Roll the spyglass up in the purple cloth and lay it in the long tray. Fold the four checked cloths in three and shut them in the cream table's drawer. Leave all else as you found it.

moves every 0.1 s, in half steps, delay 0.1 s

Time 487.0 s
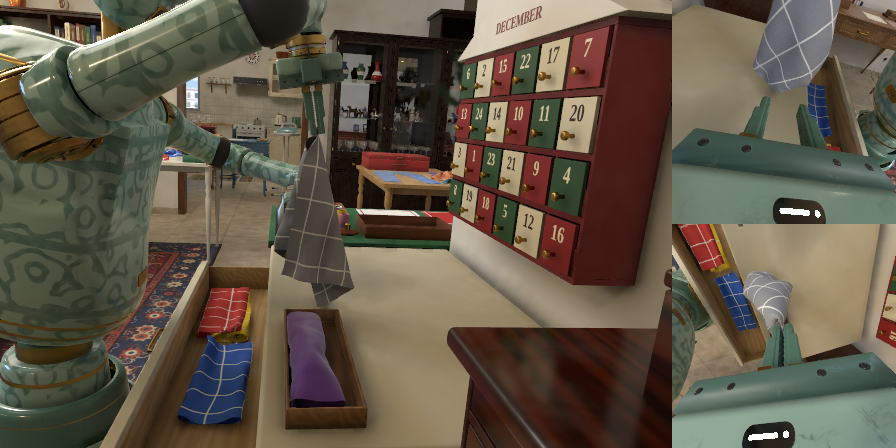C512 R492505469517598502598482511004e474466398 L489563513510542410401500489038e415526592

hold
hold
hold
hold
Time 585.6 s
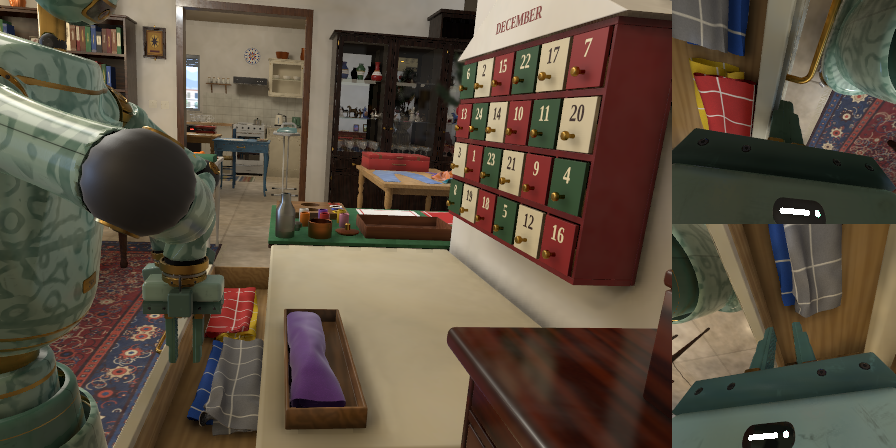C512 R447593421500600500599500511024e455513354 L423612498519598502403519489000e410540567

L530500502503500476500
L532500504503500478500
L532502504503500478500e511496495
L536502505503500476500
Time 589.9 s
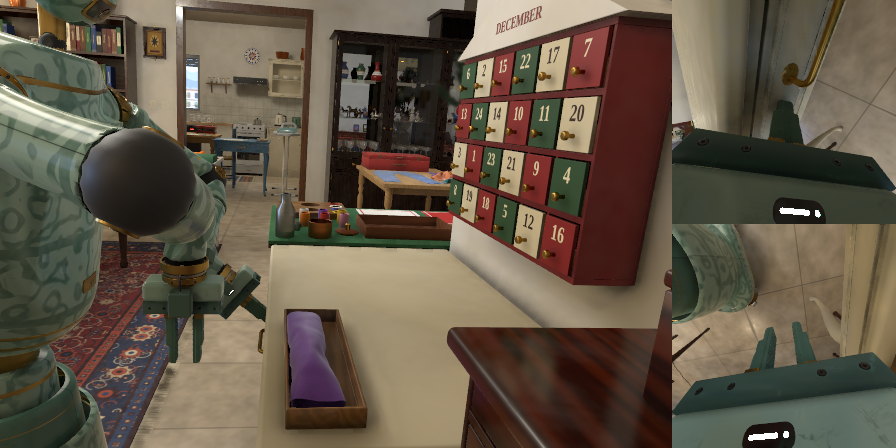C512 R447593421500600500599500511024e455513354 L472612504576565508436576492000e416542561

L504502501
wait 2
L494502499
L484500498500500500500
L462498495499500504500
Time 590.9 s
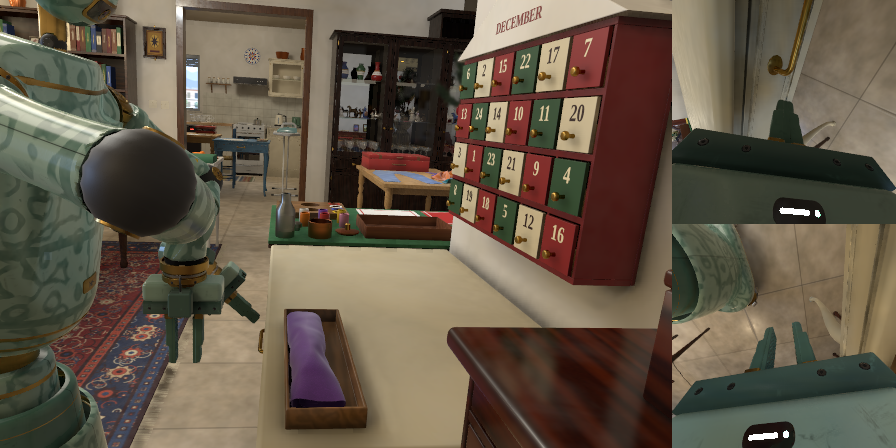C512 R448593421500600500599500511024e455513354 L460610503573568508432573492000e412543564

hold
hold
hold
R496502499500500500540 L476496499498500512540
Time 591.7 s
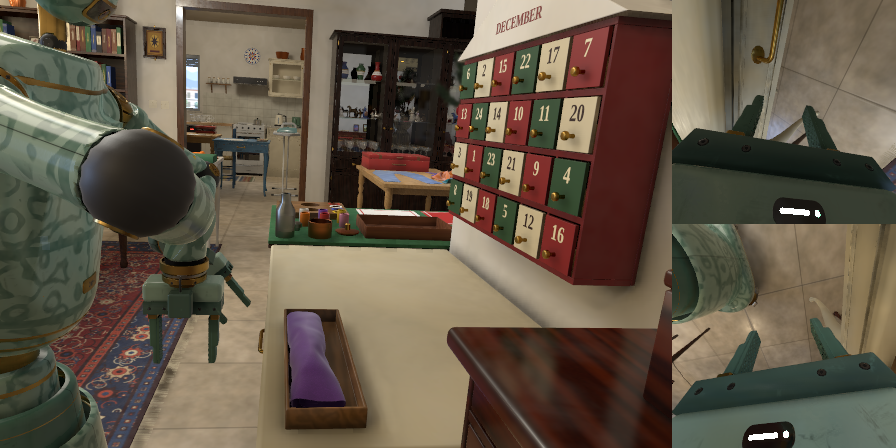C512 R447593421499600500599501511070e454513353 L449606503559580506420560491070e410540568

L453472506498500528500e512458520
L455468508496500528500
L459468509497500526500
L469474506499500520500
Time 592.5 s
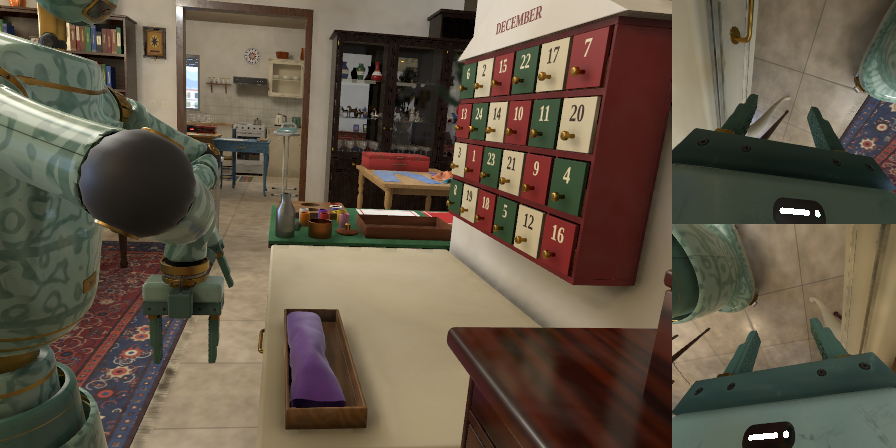C512 R447593421499600500599501511070e454513353 L438597505537593504408538490070e409530573

hold
hold
hold
hold
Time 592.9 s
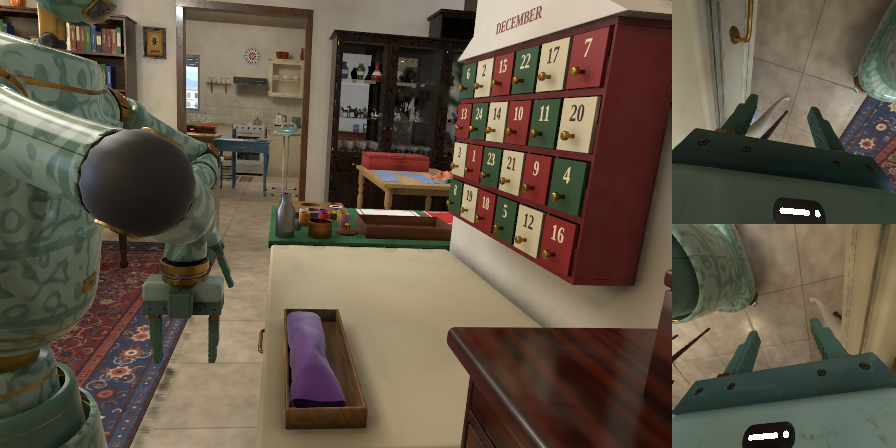C512 R447593421499600500599501511070e454513353 L439597505537593504408537490070e409530573

hold
hold
hold
hold
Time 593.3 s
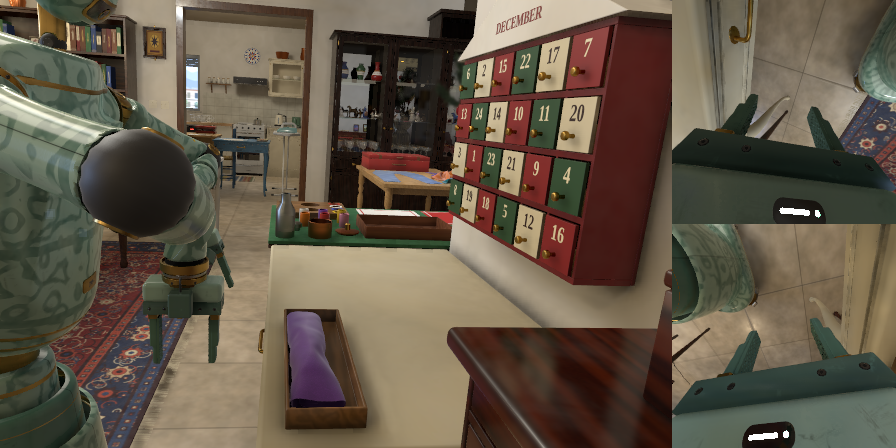C512 R447593421499600500599501511070e454513353 L439597505537593504408537490070e409530573

done
